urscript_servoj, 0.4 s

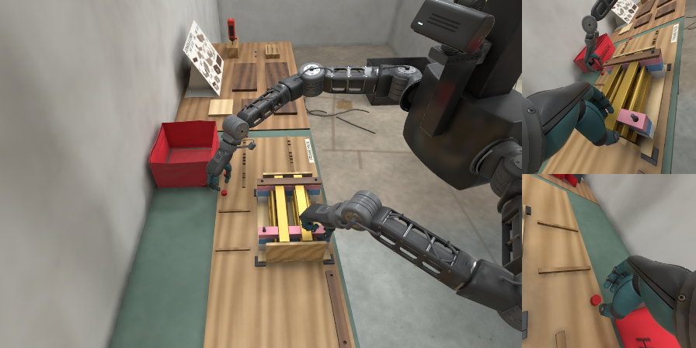R joints 87 34 -101 59 99 -42 -8, 735 -223 842, 0 0 -100, 86 50 0, 31, tips 15 24 124, 24 70 125, 6 69 125, -10 40 66. L joints 79 55 -78 113 86 -57 -2, 512 126 927, 1 -1 -100, -53 85 -1, 36, tips 15 -21 124, 23 -73 126, 6 -72 126, -10 -41 66. Torso joints 252. Base. Camera 811 600 1698, -19 -68 -70, -96 28 -1
servoj([1.5251, 0.5882, -1.7606, 1.0212, 1.7358, -0.7287, -0.1437]) # right
rq_move(173) # right
set_thumb([0.015, 0.024, 0.124]) # right
set_index([0.024, 0.070, 0.125]) # right
set_middle([0.006, 0.069, 0.125]) # right
set_ring([-0.010, 0.040, 0.066]) # right
servoj([1.3809, 0.9664, -1.3635, 1.9657, 1.5007, -0.9995, -0.0304]) # left
rq_move(159) # left
set_thumb([0.015, -0.021, 0.124]) # left
set_index([0.023, -0.073, 0.126]) # left
set_middle([0.006, -0.072, 0.126]) # left
set_ring([-0.010, -0.041, 0.066]) # left
set_torso([0.252])
set_base([0.000, 0.000, 0.0000])

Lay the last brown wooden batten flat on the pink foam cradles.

servoj([1.5373, 0.5853, -1.7882, 1.0207, 1.7573, -0.7169, -0.1463]) # right
set_middle([0.006, 0.070, 0.125]) # right
servoj([1.3593, 1.1871, -1.3579, 2.0545, 1.4072, -0.9714, 0.1624]) # left
set_index([0.023, -0.072, 0.126]) # left
set_torso([0.253])
set_base([0.000, 0.000, 0.0002])
